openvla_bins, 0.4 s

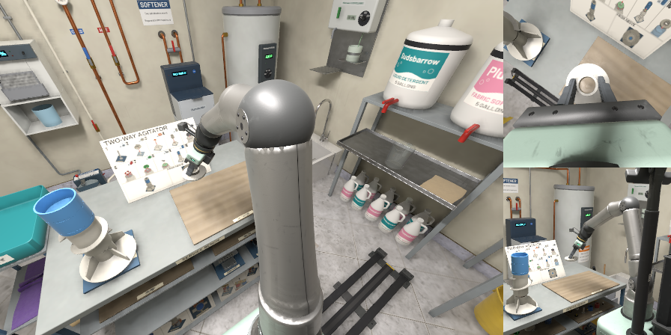R -215 3 736, -46 58 67, 31 -61 73, 41. Base. Camera 736, 0 -76 -65

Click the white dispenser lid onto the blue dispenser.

72 127 71 127 117 116 72 128 128 128
